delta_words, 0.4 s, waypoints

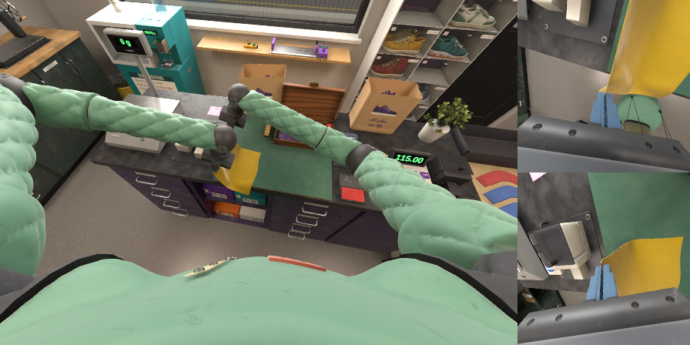R -137 653 628, -32 95 6, 93 32 -17, 2. L -178 653 418, -32 95 6, 93 33 -18, 2. Base. Head 0 58. Camera 1680, 0 85 52, 100 0 0

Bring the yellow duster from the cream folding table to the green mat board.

R right 121 down 71 near 31 tipaway 4 cw 3 tipleft 21 open 3 L right 109 down 72 near 29 tipaway 4 cw 3 tipleft 21 open 3 B500500500
